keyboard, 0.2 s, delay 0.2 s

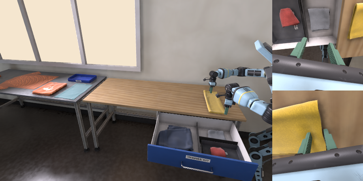R 844 834 1631, -3 99 -11, 24 12 96, 33. L 697 709 1045, 6 100 8, 53 -9 84, 57. Base. Camera 1031, -1 44 90, 100 3 0

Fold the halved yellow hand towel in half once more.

R> a1 s2 x7 L> a1
